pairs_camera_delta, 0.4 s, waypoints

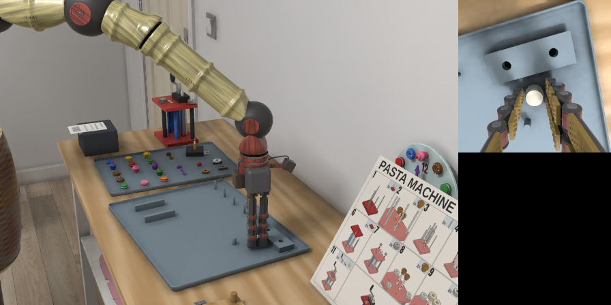R 59 188 1454, 2 93 37, 25 36 -90, 30. Base. Camera 745, -1 -93 -37

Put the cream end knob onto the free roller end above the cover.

position x=+0 y=-1 z=+0 grip=-11 | base forward=+0 left=+0 turn_left=+0.0
